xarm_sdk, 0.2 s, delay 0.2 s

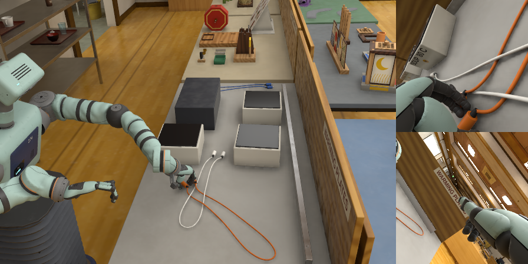R 546 -267 223, 57 -3 -82, 81 21 55, 0, tips 54 81 67, 20 68 88, 4 71 94. L 685 101 13, -15 19 -97, -70 -71 -4, 27, tips 13 -19 104, 20 -60 105, 5 -59 105. Base. Camera 944 -1036 934, -15 85 -51, 99 14 -6
right.set_servo_cartesian([545.7, -266.8, 222.7, 146.0, 8.2, 98.9])
right.set_gripper_position(0)
right.move_thumb(54.2, 80.8, 66.6)
right.move_index(19.7, 67.5, 88.3)
right.move_middle(4.0, 70.7, 93.5)
left.set_servo_cartesian([685.4, 101.1, 13.3, -177.9, 13.9, -44.1])
left.set_gripper_position(287)
left.move_thumb(12.6, -19.5, 104.4)
left.move_index(20.4, -59.5, 104.7)
left.move_middle(5.3, -59.1, 105.1)
base.move(0.0, 0.0, 0.0)

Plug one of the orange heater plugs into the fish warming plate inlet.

right.set_servo_cartesian([545.9, -266.7, 222.8, 146.0, 8.3, 98.9])
right.move_thumb(54.3, 80.7, 66.6)
right.move_index(19.7, 67.4, 88.2)
right.move_middle(4.0, 70.6, 93.5)
left.set_servo_cartesian([685.1, 101.2, 12.3, -177.9, 13.9, -44.2])
left.set_gripper_position(194)
left.move_thumb(12.6, -24.5, 104.4)
left.move_index(20.4, -56.7, 105.7)
left.move_middle(5.3, -54.1, 105.1)
